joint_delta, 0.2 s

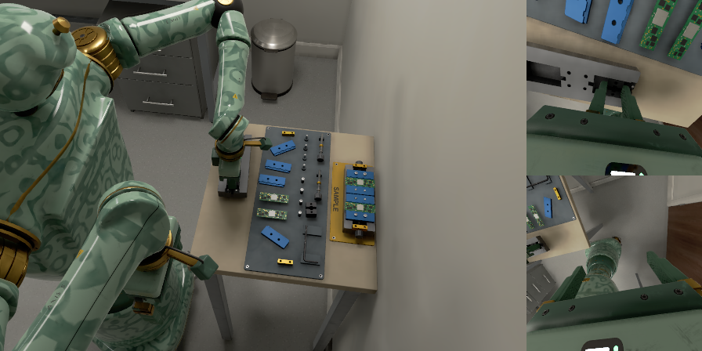R joints 136 54 -95 125 -99 120 -148, 348 -212 1155, 0 0 -100, 0 -100 0, 110. L joints 105 41 -116 125 105 -83 113, 377 161 887, -1 0 -100, 8 -100 0, 26. Torso joints 306. Base. Camera 525 -419 1804, -6 55 -83, 99 13 1

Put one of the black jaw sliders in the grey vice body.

L500499500499500500499515 B500500500
